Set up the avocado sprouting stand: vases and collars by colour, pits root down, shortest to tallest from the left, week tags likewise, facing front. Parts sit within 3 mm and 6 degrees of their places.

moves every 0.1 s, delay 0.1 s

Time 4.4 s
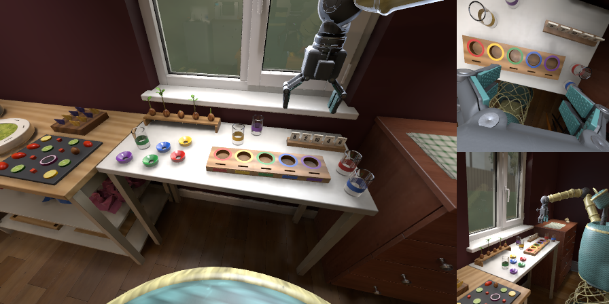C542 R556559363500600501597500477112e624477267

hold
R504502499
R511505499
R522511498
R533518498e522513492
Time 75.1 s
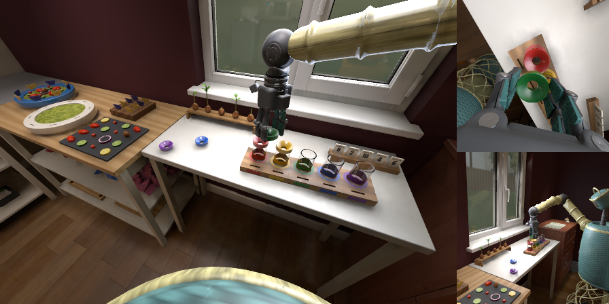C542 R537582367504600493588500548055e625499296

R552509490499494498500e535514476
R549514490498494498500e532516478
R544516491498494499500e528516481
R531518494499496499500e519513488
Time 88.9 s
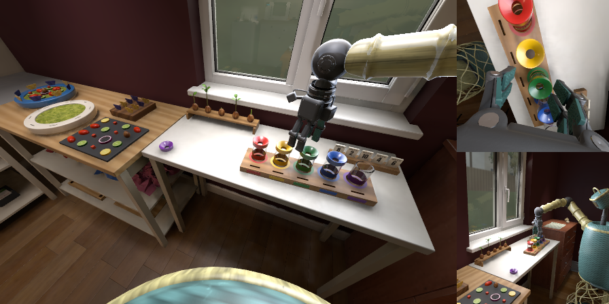C542 R555586361501600500580499560073e640504285

R448500514e463490533
R448502514e462492532
R447503514e460494532
R447505514e459496531
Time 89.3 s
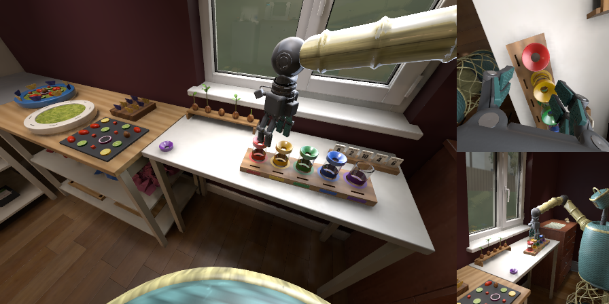C542 R535586367501600500580500560078e627501296

R448506514e458498529
R448507514e457500528
R448507514e457502527
R448508514e456504526
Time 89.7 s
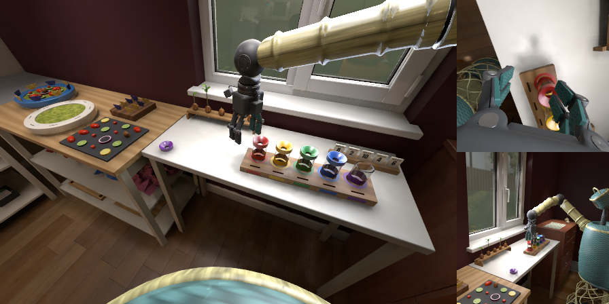C542 R512588373501600499580500560078e608499309

R448510514e456506524
R449511514e455507523
R449512514e455509522
R449512514e454511520
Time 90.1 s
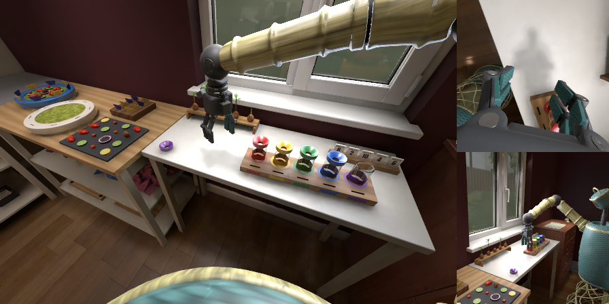C542 R489592379501600499580500560078e588502321

R450513514e454513518
R450513514e454514517
R450514514e453516516
R450516514e453518514
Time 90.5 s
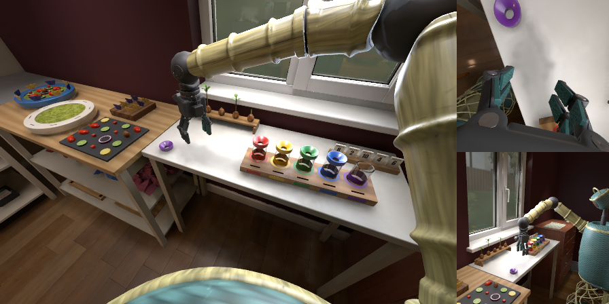C542 R467598385500600499580500560078e568507329

R451517514e453520512
R452518514e454522511
R455520513e456524509
R463521511e463522507
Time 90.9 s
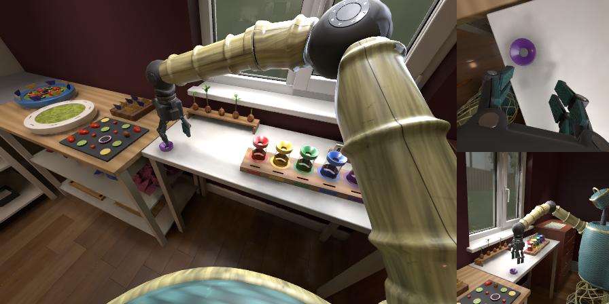C542 R446605391500600499580500560078e547516335

R476520507e476517505
R488515504e488511503
hold
hold
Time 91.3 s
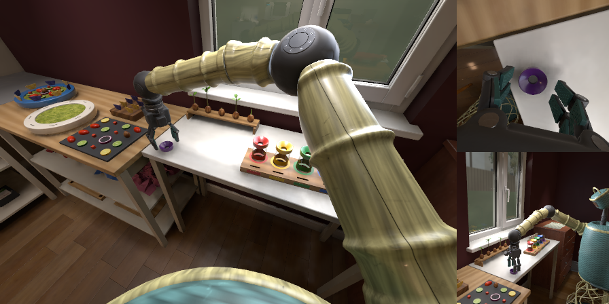C542 R433614394500600499580500560078e534524337

R501499501
hold
R500503500
R500509499
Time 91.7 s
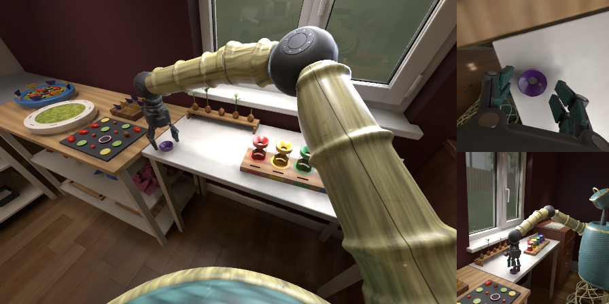C542 R434613395500600500580500560078e534524337

R500512499
R500510500
R501505500
hold
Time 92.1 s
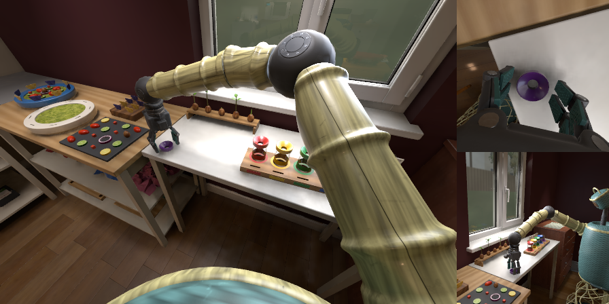C542 R434618394500600500580500560078e534526338

R500500500
R499500500500500500475
hold
hold
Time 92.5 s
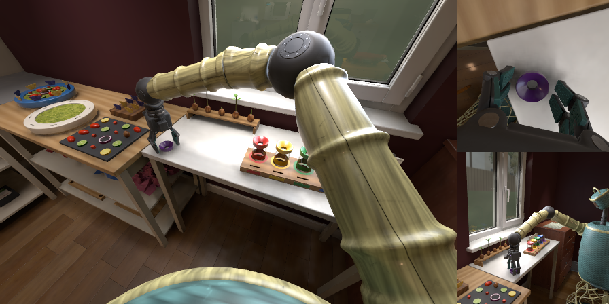C542 R434618395500600500580500560076e534526338

hold
hold
hold
R503493499500500500497
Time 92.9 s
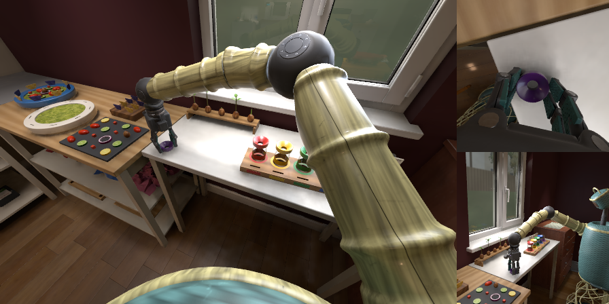C542 R434618395500600500580500560055e534526338

R508485497
R520479494e522484496
R532477491e533481496
R541476489499500499500e541478493
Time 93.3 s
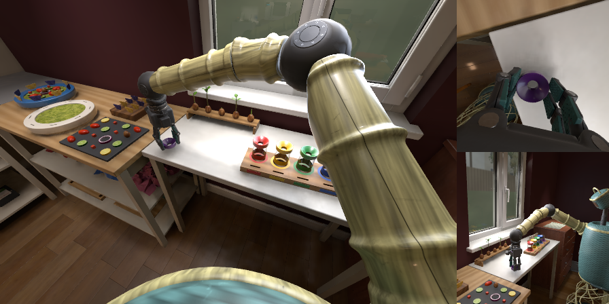C542 R440611393500600500580500560055e539522337

R545477487e543477491
R547479486e545478489
R549481486499500499500e546481487
R550482487498500499500e545483486
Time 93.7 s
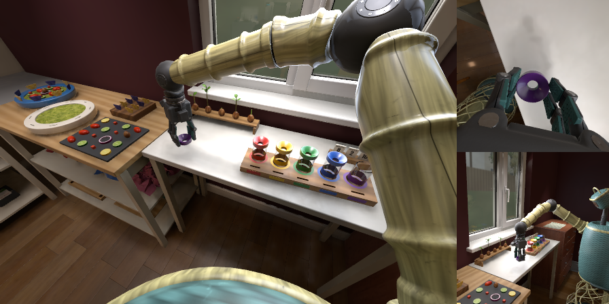C542 R459602387501600500580500560055e557512333

R549483486e544484485
R549483486498500499500e544485483
R549484486e544488482
R550484486e544489480
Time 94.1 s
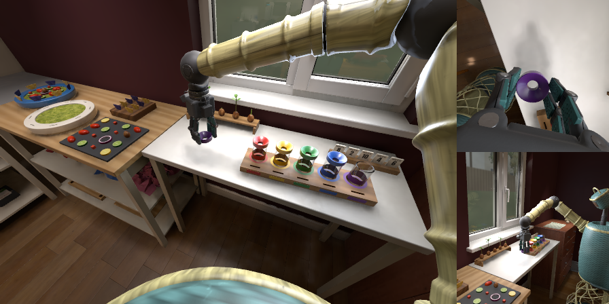C542 R480595381501600498580500560055e577504326

R550485486498500499500e543490479
R550485486e542492478
R550486486498500498500e542494477
R550487486e541496476
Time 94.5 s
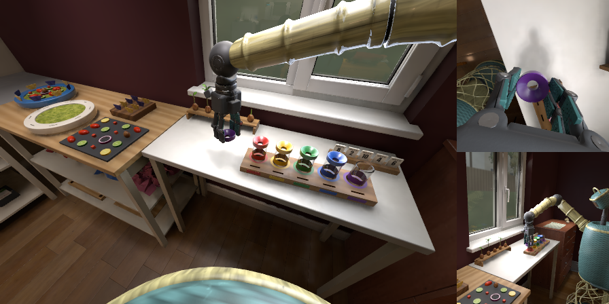C542 R502589375502600497580500560055e597500316

R550488486e541497474
R551489486499501499500e540498473
R551490486498500499500e539500472
R551492486498500499500e538502471
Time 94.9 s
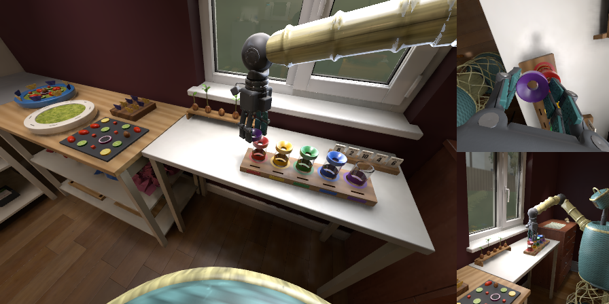C542 R524584368503600496580500560055e615499305

R552494486e538504470
R552495486499500498500e537506470
R552496486e535508470
R552498487498500499500e534510470
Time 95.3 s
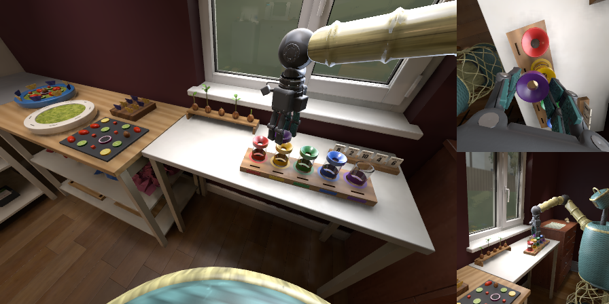C542 R549581361504600494580500560055e636501288

R552500486498500499500e533511469
R552501486e532513469
R551503486499500498500e531515469
R552504487e529516469
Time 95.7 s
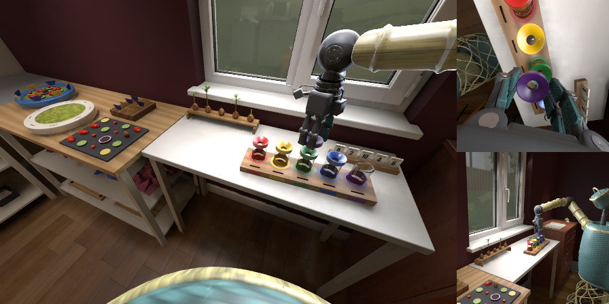C542 R571582355505600493580500560055e650507274

R552506487498500499500e528518468
R551508486498500499500e526519469
R550510486e525521469
R548513488499500498500e523521471
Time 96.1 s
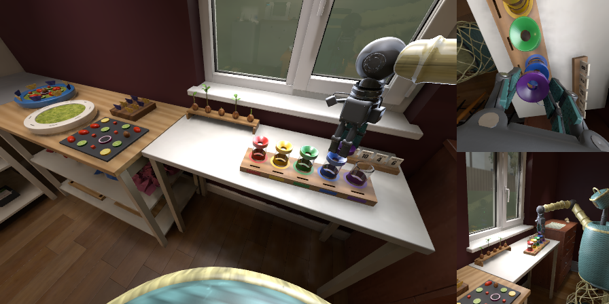C542 R590584350506599491580501560055e659514263

R543516489e519521475
R531516492e513516483
R518514495499500499500e508511491
R507508498
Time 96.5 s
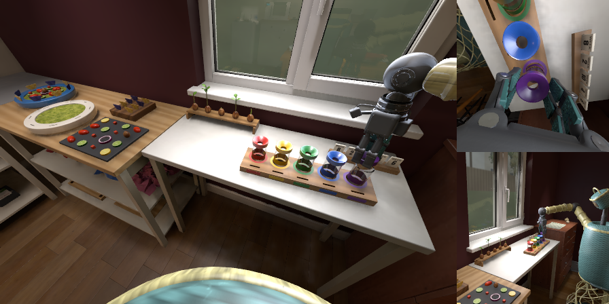C542 R606591346507599490580501560055e668522252

R502503500
hold
hold
R499500500
R499502500
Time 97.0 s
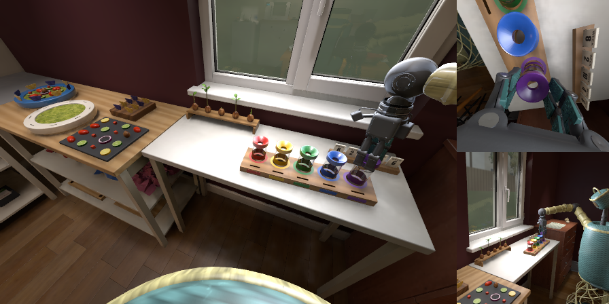C542 R608592345507599490580500560055e669524251

R499503500
R499504500
R499503500
R499503500502500501500
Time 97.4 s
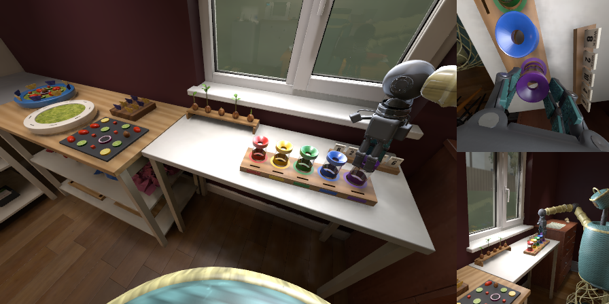C542 R607594346507599490580500560055e669524252

R499503501505500503500
R500503499507500505500
R501503498507500505500
R501504499504500503500
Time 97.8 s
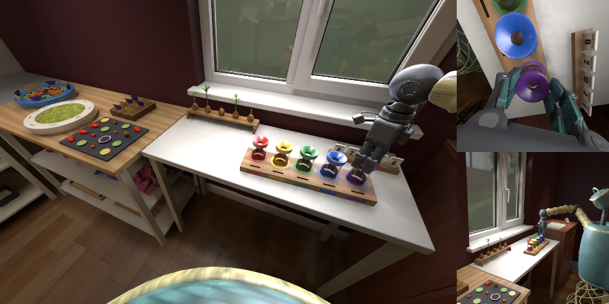C542 R608596345502600497580500560055e671527248

R499505500
R499504500
R499500500
hold
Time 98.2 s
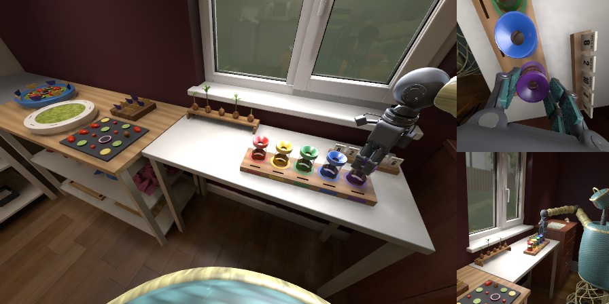C542 R608596345501600500580499560055e673529245

hold
hold
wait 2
R500500500500500501518
hold
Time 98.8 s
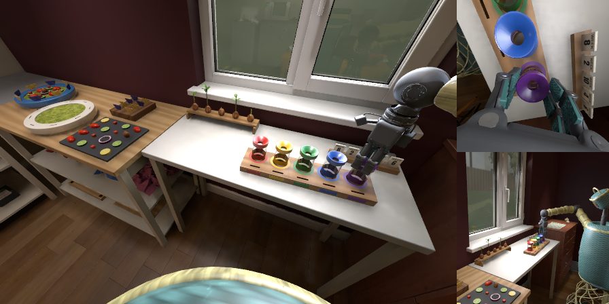C542 R608596345501600499580500560055e673529245

hold
R499499500
R499496500
R499487500
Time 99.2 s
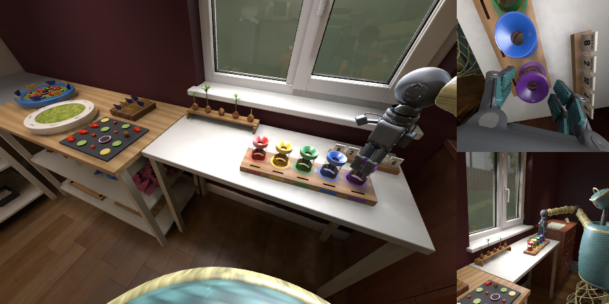C542 R608596345500600499580501560073e673529245

R499475500
R499463500
R499460500e496489497
R500467501
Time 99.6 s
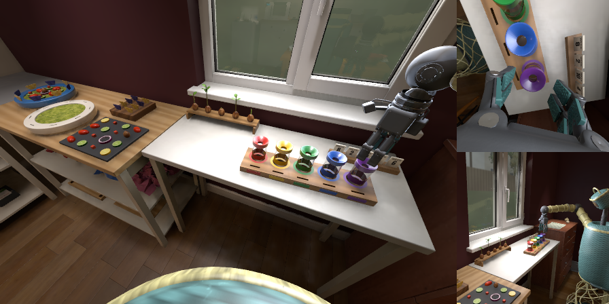C542 R608582345500600500580500560073e671525243

R500479500
R499490500
hold
hold
